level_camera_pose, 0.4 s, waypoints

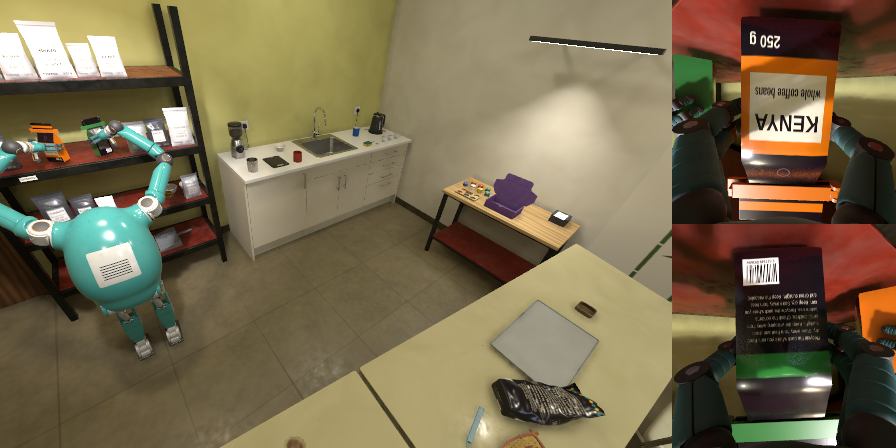R -1426 742 1744, -80 52 30, -36 0 -93, 76, tips 0 -49 145, 12 45 147, -12 45 147. L -1602 744 1600, -8 34 94, -100 1 -9, 77, tips 0 50 145, 12 -45 147, -12 -45 146. Base. Camera 1227, 5 59 81, 100 -8 0
R143685686420552530464500407076t500500500i500500500m500500500 L099686650492534594400501491077t500500500i500500500m500500500 B500500500

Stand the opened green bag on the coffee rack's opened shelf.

R143686686420552530464500407062t500514499i500489499m500489499 L100687650492535593400500491063t500488500i500509500m500510500 B499500500
